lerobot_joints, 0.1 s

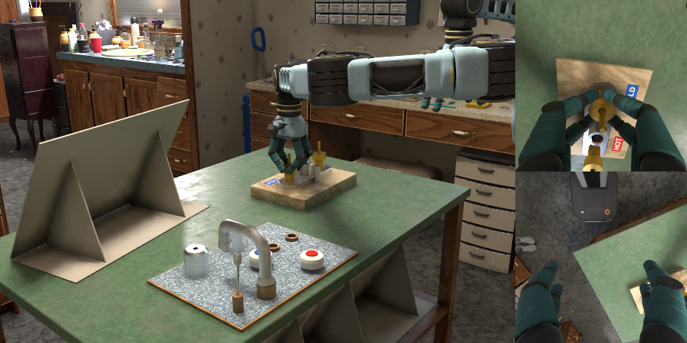R joints 101 7 -82 101 103 -97 5, 343 61 1085, 0 0 -100, 0 100 0, 112, tips 19 -66 131, 19 66 131, -19 66 131, -19 -66 131. L joints 84 58 -91 76 -92 83 50, 536 389 924, 0 0 -100, 85 52 0, 3, tips 20 8 127, 19 -11 129, -19 -12 129, -19 14 130. Torso joints 717. Base. Camera -618 1008 1356, 86 -40 -32, -43 -90 -3
{"right_j1.pos": 101.0, "right_j2.pos": 7.3, "right_j3.pos": -81.8, "right_j4.pos": 101.0, "right_j5.pos": 102.6, "right_j6.pos": -97.2, "right_j7.pos": 5.2, "right_grip.pos": 100, "right_thumb_x.pos": 18.6, "right_thumb_y.pos": -65.8, "right_thumb_z.pos": 131.2, "right_index_x.pos": 18.6, "right_index_y.pos": 65.7, "right_index_z.pos": 131.2, "right_middle_x.pos": -18.6, "right_middle_y.pos": 65.7, "right_middle_z.pos": 131.2, "right_ring_x.pos": -18.6, "right_ring_y.pos": -65.7, "right_ring_z.pos": 131.2, "left_j1.pos": 83.6, "left_j2.pos": 58.1, "left_j3.pos": -91.2, "left_j4.pos": 76.3, "left_j5.pos": -91.9, "left_j6.pos": 82.5, "left_j7.pos": 49.8, "left_grip.pos": 3, "left_thumb_x.pos": 20.4, "left_thumb_y.pos": 8.3, "left_thumb_z.pos": 127.3, "left_index_x.pos": 18.6, "left_index_y.pos": -10.7, "left_index_z.pos": 128.6, "left_middle_x.pos": -18.6, "left_middle_y.pos": -12.4, "left_middle_z.pos": 129.2, "left_ring_x.pos": -18.6, "left_ring_y.pos": 14.3, "left_ring_z.pos": 130.1, "t1.pos": 717.2, "forward.pos": 0.0, "left.pos": 0.0, "turn_left.pos": 0.0}

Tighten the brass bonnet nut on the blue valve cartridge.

{"right_j1.pos": 101.3, "right_j2.pos": 7.5, "right_j3.pos": -81.4, "right_j4.pos": 100.8, "right_j5.pos": 103.0, "right_j6.pos": -97.6, "right_j7.pos": 5.1, "right_grip.pos": 100, "right_thumb_x.pos": 18.6, "right_thumb_y.pos": -65.8, "right_thumb_z.pos": 131.2, "right_index_x.pos": 18.6, "right_index_y.pos": 65.7, "right_index_z.pos": 131.2, "right_middle_x.pos": -18.6, "right_middle_y.pos": 65.7, "right_middle_z.pos": 131.2, "right_ring_x.pos": -18.6, "right_ring_y.pos": -65.7, "right_ring_z.pos": 131.2, "left_j1.pos": 86.1, "left_j2.pos": 57.7, "left_j3.pos": -94.1, "left_j4.pos": 76.1, "left_j5.pos": -90.6, "left_j6.pos": 82.5, "left_j7.pos": 17.6, "left_grip.pos": 0, "left_thumb_x.pos": 18.3, "left_thumb_y.pos": -8.5, "left_thumb_z.pos": 117.6, "left_index_x.pos": 18.6, "left_index_y.pos": 20.5, "left_index_z.pos": 107.0, "left_middle_x.pos": -18.6, "left_middle_y.pos": 20.7, "left_middle_z.pos": 107.4, "left_ring_x.pos": -18.6, "left_ring_y.pos": -21.7, "left_ring_z.pos": 106.1, "t1.pos": 713.0, "forward.pos": -0.2, "left.pos": 0.1, "turn_left.pos": 0.0}
